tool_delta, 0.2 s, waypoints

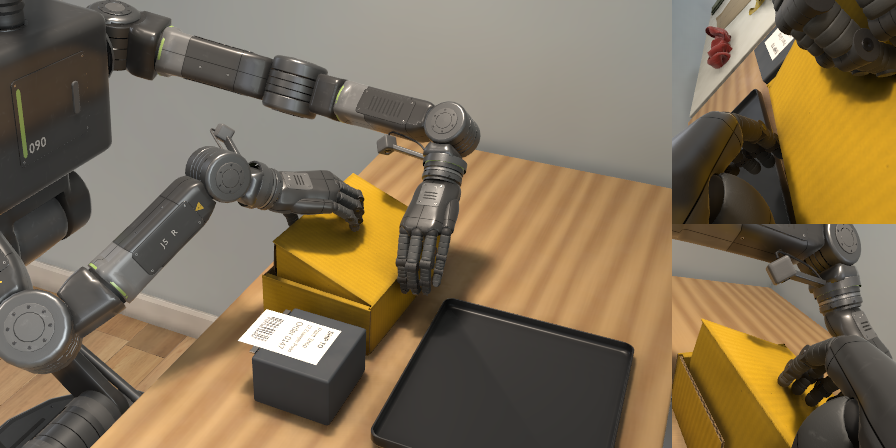R -9 635 1083, 27 89 37, 92 -35 18, 67, tips 17 4 125, 21 86 125, 4 87 125, -13 82 122, -28 83 109. L 130 688 1020, 5 98 -17, 44 14 89, 73, tips 15 -3 124, 20 -91 126, 3 -91 125, -13 -91 122, -28 -93 108. Base. Camera 753, 0 51 86, 100 -1 0

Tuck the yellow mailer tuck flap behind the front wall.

R500495505507500502486t497504500i500500500m500498500r500500499 L500500500500500500501t502500499i501500500m500500500r500500500l500500500 B500500500
